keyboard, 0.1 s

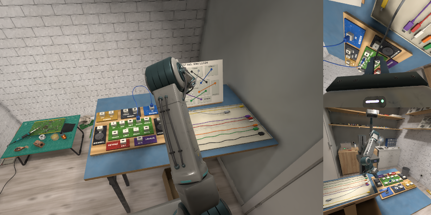R 18 619 643, -48 87 -6, 64 31 -71, 15. Base. Head -16 43. Camera 1549, 0 68 73, 100 0 0

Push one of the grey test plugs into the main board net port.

> a10 r5 s3 i3 q2 l2 x15
